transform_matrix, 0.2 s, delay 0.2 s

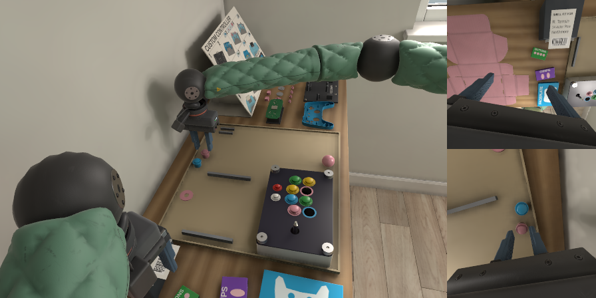R 1004 -83 853, 0 0 -100, 97 24 -1, 32. L 741 394 1043, 0 0 -100, 0 -100 0, 110. Base. Camera 514 461 1447, 46 -61 -65, -84 -52 -11
right matrix: -0.238 0.971 -0.005 1.004 0.971 0.238 -0.002 -0.083 -0.001 -0.005 -1.000 0.853; gripper: 0.032
left matrix: 1.000 0.001 -0.002 0.741 0.001 -1.000 -0.001 0.394 -0.002 0.001 -1.000 1.043; gripper: 0.110
base: 0.000 0.000 0.000

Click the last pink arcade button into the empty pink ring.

right matrix: -0.174 0.985 0.004 1.005 0.985 0.174 -0.002 -0.084 -0.002 0.004 -1.000 0.839
left matrix: 1.000 0.000 -0.003 0.742 0.000 -1.000 -0.001 0.394 -0.003 0.001 -1.000 1.043
